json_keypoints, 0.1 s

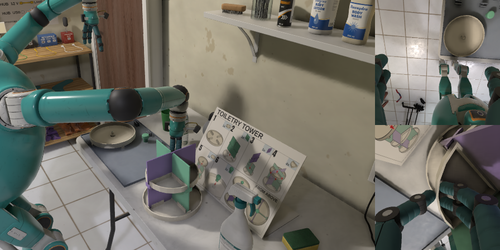R 505 -397 875, -8 -8 -99, -71 -70 11, 4, tips 0 -11 144, 12 10 146, -12 10 146. L 473 187 1164, 0 0 -100, 0 -100 0, 126, tips 0 75 145, 12 -74 147, -12 -74 147. Base. Camera -109 -1228 1571, 55 69 -48, 79 -61 2
{"right": {"points": [514.8, -387.1, 994.2, 514.0, -388.6, 873.6, 496.9, -405.5, 876.4], "thumb": [0.0, -11.1, 144.5], "index": [11.5, 10.4, 146.3], "middle": [-11.5, 10.0, 146.5]}, "left": {"points": [473.0, 186.2, 1283.6, 472.8, 113.5, 1163.4, 472.6, 259.6, 1163.8], "thumb": [0.0, 75.1, 145.4], "index": [11.5, -74.0, 146.6], "middle": [-11.5, -74.0, 146.6]}, "base": [0.0, 0.0, 0.000]}

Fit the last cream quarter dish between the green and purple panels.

{"right": {"points": [514.7, -387.1, 994.1, 517.0, -385.6, 873.1, 493.8, -408.5, 876.8], "thumb": [0.0, -15.6, 145.0], "index": [11.5, 14.2, 146.4], "middle": [-11.5, 13.8, 146.6]}}
